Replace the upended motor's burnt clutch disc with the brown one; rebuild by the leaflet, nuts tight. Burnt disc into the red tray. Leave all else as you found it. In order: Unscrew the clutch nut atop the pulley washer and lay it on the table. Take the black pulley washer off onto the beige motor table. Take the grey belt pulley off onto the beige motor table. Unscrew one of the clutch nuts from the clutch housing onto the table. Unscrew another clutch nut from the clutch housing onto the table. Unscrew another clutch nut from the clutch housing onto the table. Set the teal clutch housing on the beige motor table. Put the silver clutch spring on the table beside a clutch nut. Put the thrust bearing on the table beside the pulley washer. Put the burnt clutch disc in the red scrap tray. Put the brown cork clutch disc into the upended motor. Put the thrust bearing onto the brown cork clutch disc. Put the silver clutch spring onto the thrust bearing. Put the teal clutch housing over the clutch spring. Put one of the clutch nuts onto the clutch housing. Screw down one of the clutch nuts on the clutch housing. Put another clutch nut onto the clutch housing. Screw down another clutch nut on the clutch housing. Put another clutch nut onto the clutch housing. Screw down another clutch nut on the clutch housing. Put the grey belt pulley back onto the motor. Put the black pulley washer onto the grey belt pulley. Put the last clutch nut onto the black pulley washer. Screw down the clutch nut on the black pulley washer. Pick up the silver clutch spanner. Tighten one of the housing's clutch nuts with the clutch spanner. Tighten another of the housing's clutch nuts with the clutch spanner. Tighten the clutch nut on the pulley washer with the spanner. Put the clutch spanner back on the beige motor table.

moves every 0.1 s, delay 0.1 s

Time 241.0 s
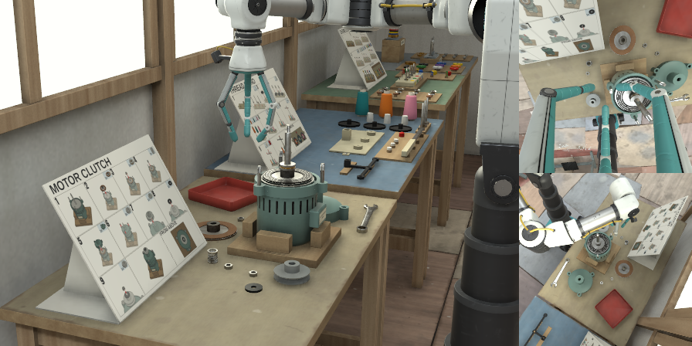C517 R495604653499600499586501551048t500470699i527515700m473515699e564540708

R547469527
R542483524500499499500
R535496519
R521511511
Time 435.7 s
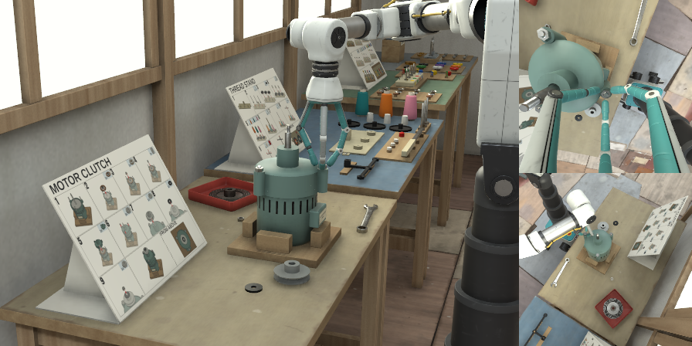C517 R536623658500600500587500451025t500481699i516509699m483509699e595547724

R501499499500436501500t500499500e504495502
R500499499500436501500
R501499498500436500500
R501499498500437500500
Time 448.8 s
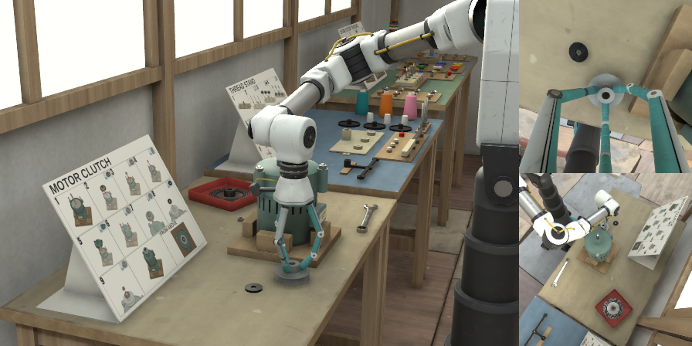C517 R518669617500600500554500584030t500480699i519511699m482511700e557569692

R500498499
R500492499
R500485499t500509498m512493496
R500475499t500510498
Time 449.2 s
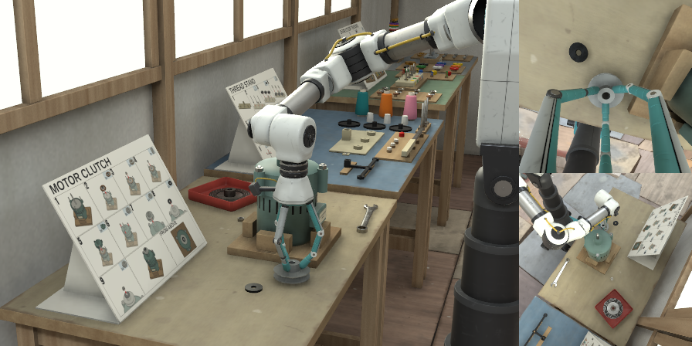C517 R517668617500600500554500584028t500480699i519511699m482510699e557569692

R501465499i487492496m513492496
R501453499t500511497i485491495m514491495
R501444499t500513496i483490494m516490494
R500438502500502499500m517490494e498467511
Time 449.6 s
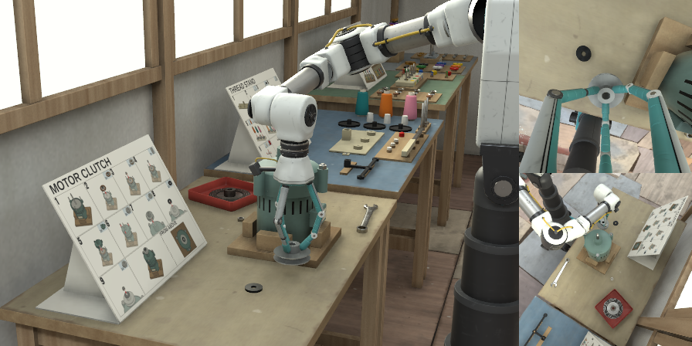C517 R517655617500600500554500584028t500481699i518511699m482510699e556563694

R500436506500505499500
R500436512500508499500
R500437517500510500500
R500438522500510500500
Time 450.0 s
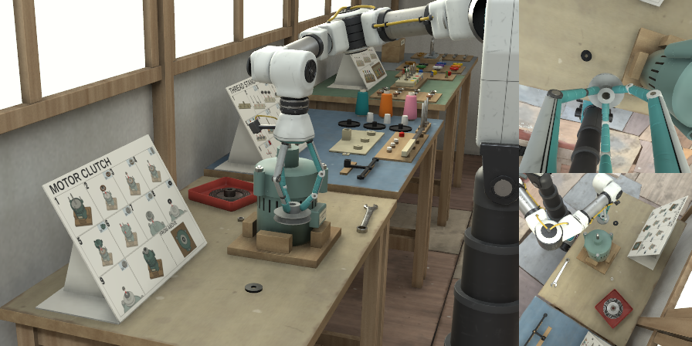C517 R517633620500600499560500580028t500481699i518511699m482510699e556552699

R500440526501510500500
R500443531501510499500
R499445535501511499500
R499447538500511499500
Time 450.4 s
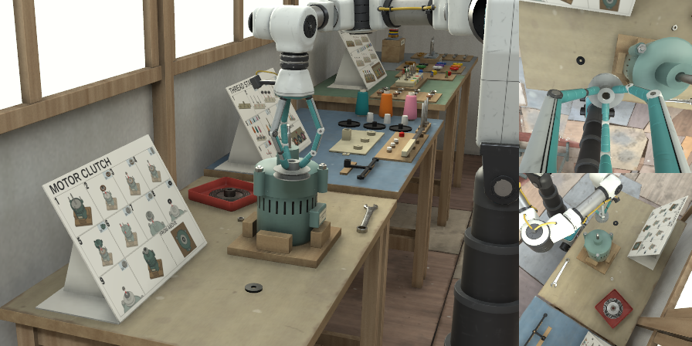C517 R517612630500600500569500572028t500481699i518511699m482510699e561541706

R499448539500511500500
R499450541500510500500
R499454543501510500500
R499463548501510499500e530483519
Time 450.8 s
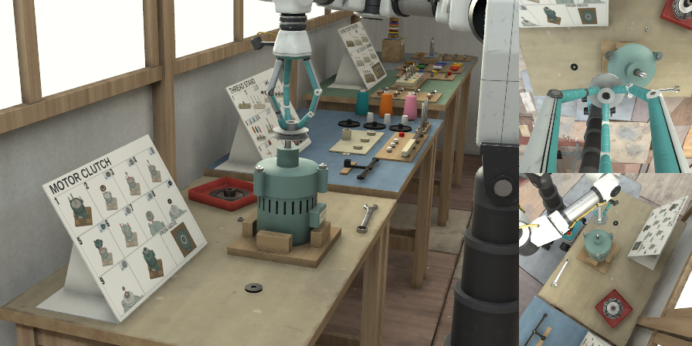C517 R517594645500600499578501562028t500481699i518511699m482510699e571533713

R499474550501510499500e531487518
R499489545500508500500
R500502534500506500500
R500514519
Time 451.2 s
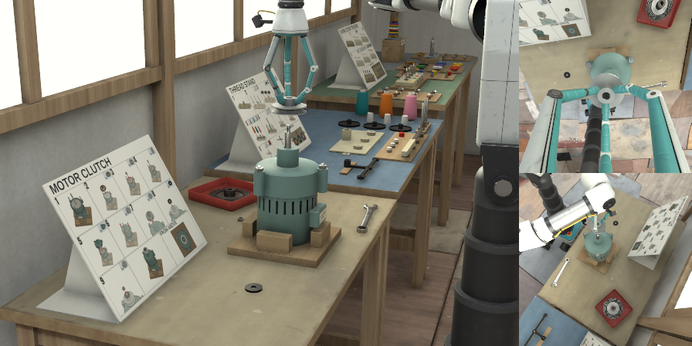C517 R516586661500600499584500554028t500481699i518511699m482510699e581528719

R500518508
R500514501
Ri484489494m518491494
hold
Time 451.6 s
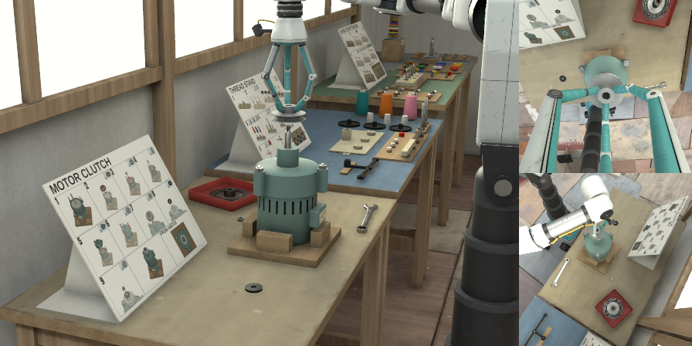C517 R516592666501600499586500552028t500481699i518511699m482510699e584531721

hold
R501503497
R501508496
R501516496
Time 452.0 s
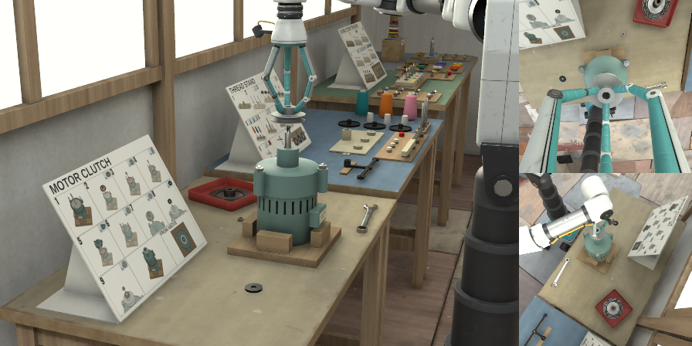C517 R516593666500600499586500552028t500481699i519510699m483511699e584531721

R500521497
R500526498
R501527499i482490494m516490494
R501524499
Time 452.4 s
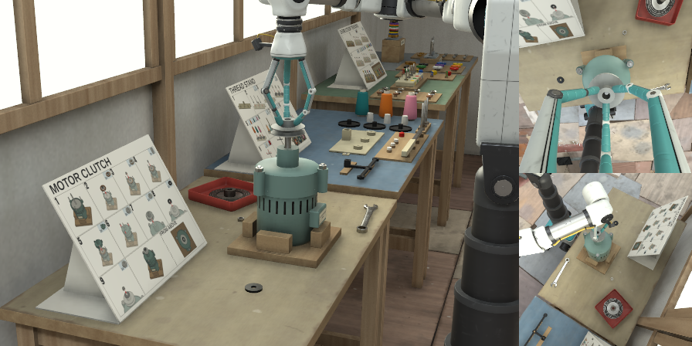C517 R516601665501600499586500552028t500481699i519510699m483511699e584534721

R501518498
R501510498
hold
hold
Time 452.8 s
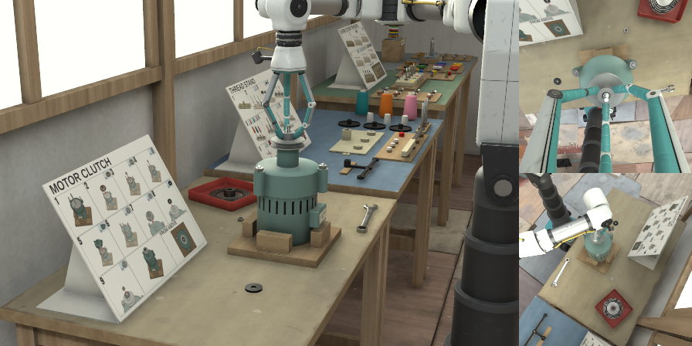C517 R516608665501600500586500552028t500481699i519510699m483511699e585537721

hold
Rt500506498i491495497m508495497
Rt500499500i500500501m500500501
Ri501500500m499500500
Rt500499500i501501500m499501500
Rt500498500i501501499m499501499
Rt500497500i502501500m498501500
Rt500491500i507504500m493504500
Rt500491500i507504500m492504500
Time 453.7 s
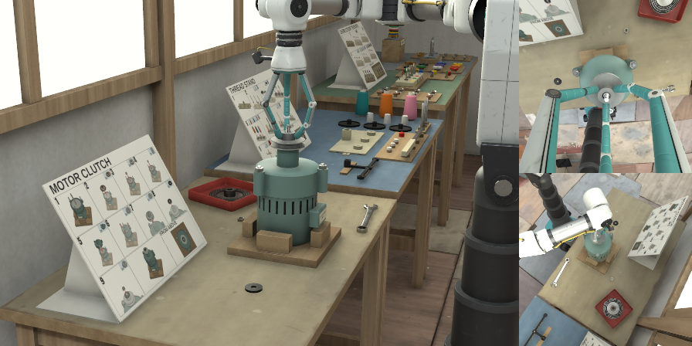C517 R516608665500600499586500552033t500478699i521512699m481512699e585537721

Rt500493500i505503500
Rm497501500
hold
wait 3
R501491499t500502500i498499500m502498500
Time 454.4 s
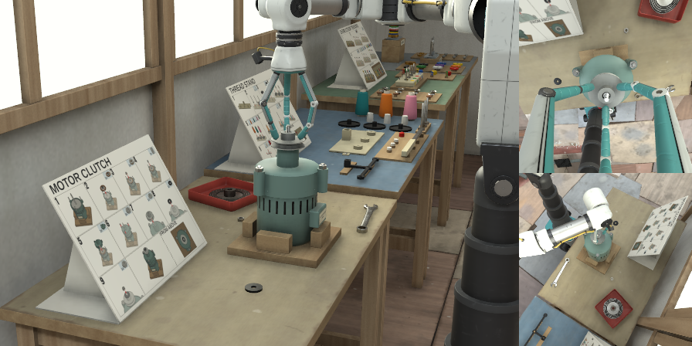C517 R516608665500600499586500552051t500468699i528516699m473516699e585538721

R501481499t500506499i492495498m508495498
R500467499t500502500i498499500m502499500
R500460497t500499501i501501501m498501501
R498462491
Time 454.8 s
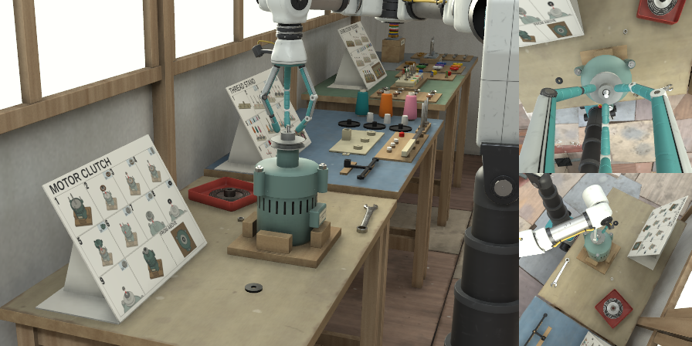C517 R516602665500600499586500552040t500472699i523513698m478513698e585536721

R496471483501499500500t500499500
R492487469501497500500e479492489
R488501457500495500500e469498482
R486518451500493500500e466506479
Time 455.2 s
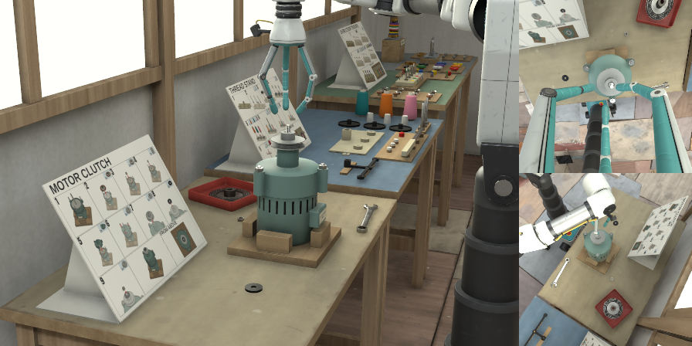C517 R514591660500600500585500553048t500470699i526515700m474515700e580531719

R486530450500493500500e466513477
R488540454500493500500e470517478
R489546458500493500500
R490550462500493500500
